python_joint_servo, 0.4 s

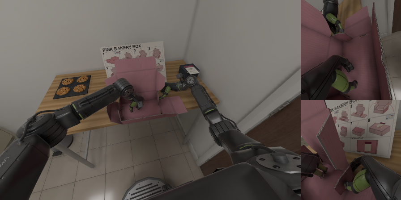R joints 34 29 -10 69 79 -71 4, 571 -216 904, -17 75 -65, 98 17 -7, 37, tips 15 21 124, 23 73 125, 6 73 125, -10 41 66, -22 39 60. L joints 70 7 -81 74 59 -68 2, 523 -53 885, 2 30 -95, -48 84 25, 34, tips 15 -22 124, 24 -71 125, 6 -71 125, -10 -40 66, -21 -39 59. Torso joints 454. Base. Head -17 48. Camera 97 -23 1422, 64 -19 -74, -29 -96 0
right.servo_j([0.585, 0.509, -0.182, 1.207, 1.381, -1.231, 0.065])
right.gripper.move(0.037)
right.move_thumb(0.015, 0.021, 0.124)
right.move_index(0.023, 0.073, 0.125)
right.move_middle(0.006, 0.073, 0.125)
right.move_ring(-0.010, 0.041, 0.066)
right.move_little(-0.022, 0.039, 0.060)
left.servo_j([1.222, 0.129, -1.416, 1.285, 1.035, -1.192, 0.042])
left.gripper.move(0.034)
left.move_thumb(0.015, -0.022, 0.124)
left.move_index(0.024, -0.071, 0.125)
left.move_middle(0.006, -0.071, 0.125)
left.move_ring(-0.010, -0.040, 0.066)
left.move_little(-0.021, -0.039, 0.059)
torso.move(0.454)
base.move(0.000, 0.000, 0.000)
head.move(-0.291, 0.832)

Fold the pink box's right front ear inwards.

right.servo_j([0.558, 0.521, -0.173, 1.244, 1.386, -1.233, 0.079])
right.gripper.move(0.085)
right.move_thumb(0.015, -0.004, 0.124)
right.move_index(0.023, 0.098, 0.125)
right.move_middle(0.006, 0.096, 0.125)
right.move_little(-0.021, 0.039, 0.060)
left.servo_j([1.214, 0.118, -1.427, 1.265, 1.031, -1.188, 0.038])
left.gripper.move(0.047)
left.move_index(0.028, -0.096, 0.125)
left.move_middle(0.005, -0.071, 0.125)
left.move_ring(-0.010, -0.041, 0.065)
